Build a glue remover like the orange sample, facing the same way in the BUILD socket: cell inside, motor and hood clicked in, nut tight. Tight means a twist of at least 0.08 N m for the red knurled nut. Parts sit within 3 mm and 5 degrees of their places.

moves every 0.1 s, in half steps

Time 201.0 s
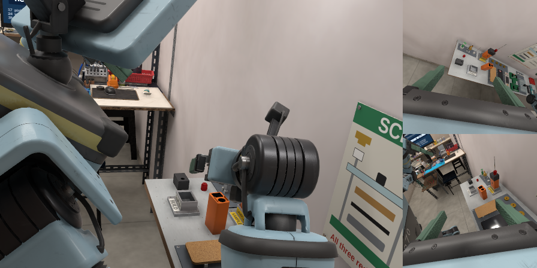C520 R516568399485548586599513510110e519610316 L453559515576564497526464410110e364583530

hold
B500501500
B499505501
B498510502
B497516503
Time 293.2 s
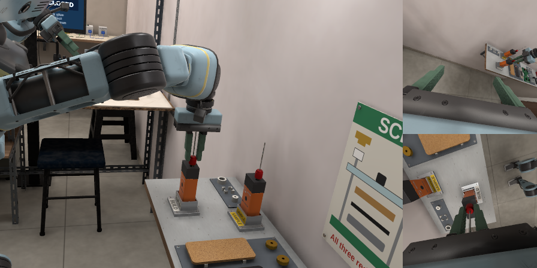C520 R503599481499600500402499482019e472531413 L399559581576564494523464409110e311583600

R500500500500512498510
hold
hold
hold
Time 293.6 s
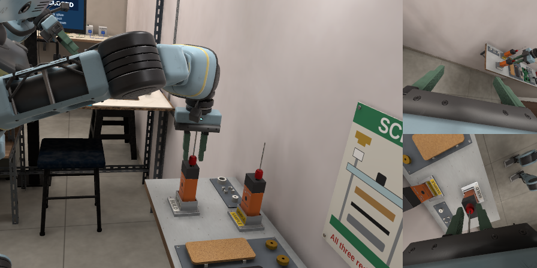C520 R503599481500600500401500487029e471531413 L399559581576564494523464409110e311583600

R500500500500492500500
R500500500500454502500
R500500500500414502500
R500500500500398502500
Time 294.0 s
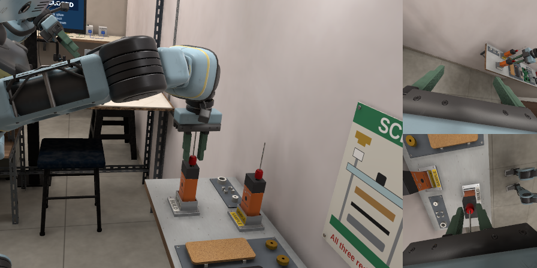C520 R503599481500600500411500455029e472533412 L399559581576564494523464409110e311583600

R500500500500394502500
R500500500500394502500e504512494
R500500500498394502500
R500500502498394500500
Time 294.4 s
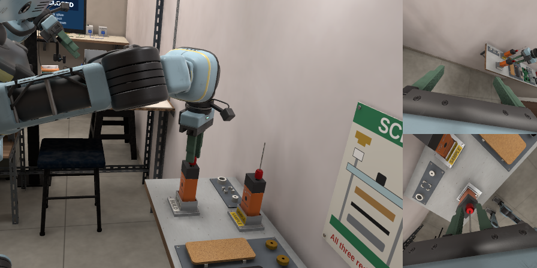C520 R503599481500600500471500404029e474536411 L399559581576564494523464409110e311583600

R500500502500392502500
R500500500500392502500
R500500500500394502500e502508496
R500500500498394502500
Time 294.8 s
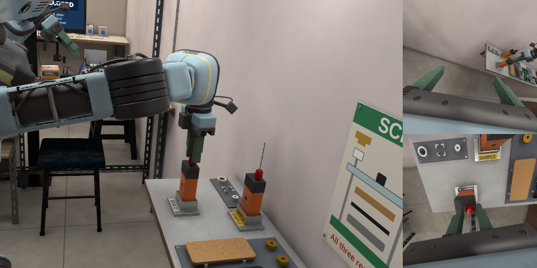C520 R503599481500600500542500409029e475539410 L399559581576564494523464409110e311583600

R500500500498394500500
R500500500500394502500
R500500500500394502500
R500500500500394502500
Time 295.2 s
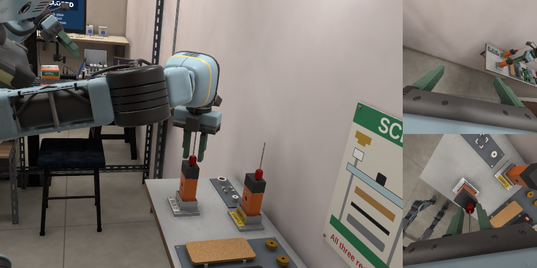C520 R503599481500600500597500477029e476543409 L399559581576564494523464409110e311583600

R500500500498394502500e502506502
R500500500498394502500
R500500502500394502500
R500500500500394502500
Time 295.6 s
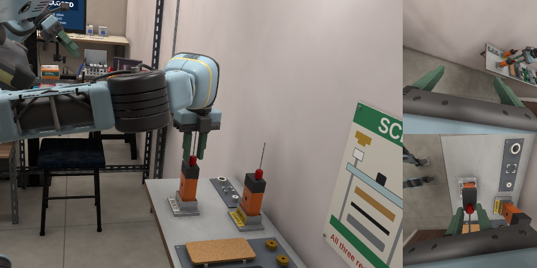C520 R503599481500600500583500555029e476545409 L399559581576564494523464409110e311583600

R500500500498394500500
R500502500498394502500e500502500
R500500500500392502500
R500498500500392502500
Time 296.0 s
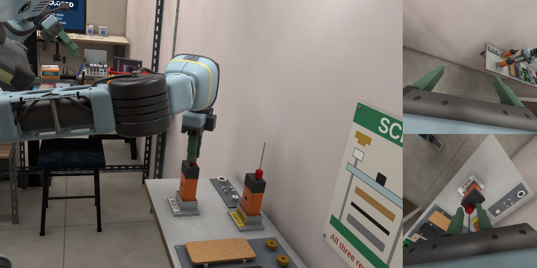C520 R503599481500600500517500599029e476546409 L399559581576564494523464409110e311583600

R500500500498394502500
R500500502498394502500
R500500500498398500500
R500500500500416500500
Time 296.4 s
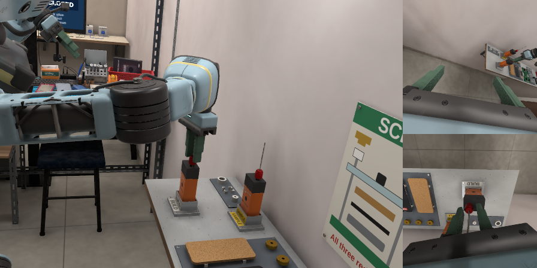C520 R503599481500600500441500581029e477549409 L399559581576564494523464409110e311583600

R500500500500440502500
R500500500500468502500
R500500500500490500500
hold
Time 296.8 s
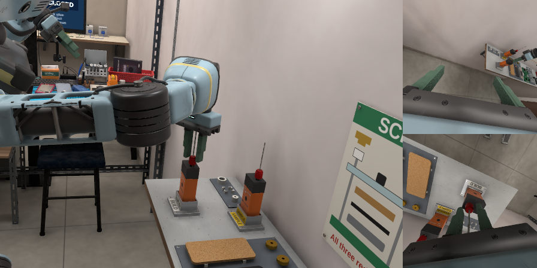C520 R503599481500600500420500561029e477550409 L399559581576564494523464409110e311583600

hold
R500500500500500500484
hold
hold
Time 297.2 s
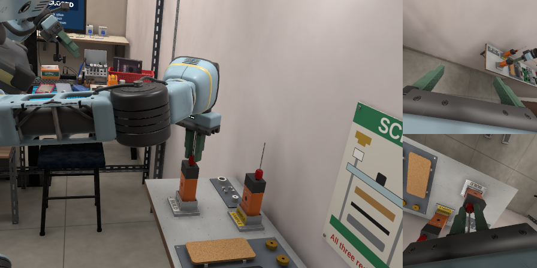C520 R503599481500600500420500560019e477550409 L399559581576564494523464409110e311583600

hold
hold
hold
R500500500500546498490e498490500
